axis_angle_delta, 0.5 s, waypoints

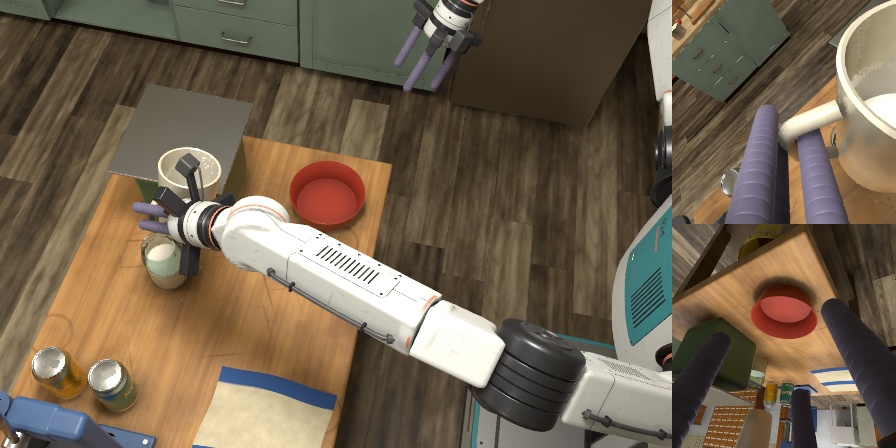R 590 -328 254, 33 34 -88, -88 -22 -41, 80. L 960 120 320, 84 -24 -49, -43 -84 -32, 18. Camera 585 601 1241, 7 -50 -86, -98 -21 4

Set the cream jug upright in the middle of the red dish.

right position: 0.0 0.0 0.0; rotation: -0.83 -0.51 -0.22 0.1
left position: -4.5 -6.6 0.0; rotation: -0.76 0.39 -0.52 18.8; gripper: 0.0
